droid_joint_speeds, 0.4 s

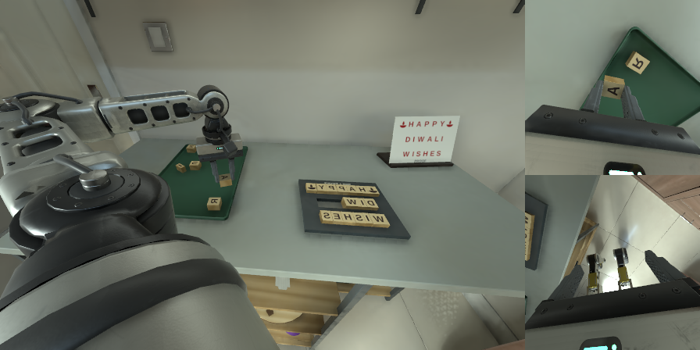R joints 103 36 -80 108 -74 104 -105, 386 -116 184, 0 0 -100, 0 -100 0, 110. L joints 81 109 -77 123 -85 92 -97, 256 456 76, 0 0 -100, -93 38 0, 33. Torso joints 344. Base. Head 52 37. Camera 93 68 390, 49 63 -61, 79 -62 0

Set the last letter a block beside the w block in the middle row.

[0.00, 0.00, 0.00, 0.00, 0.00, 0.00, 0.00, 0.00, -0.07, -0.89, 0.17, -0.08, -0.09, 0.16, 1.74, 0.82, 0.000, 0.000, 0.000, 0.000, 0.00, 0.00]
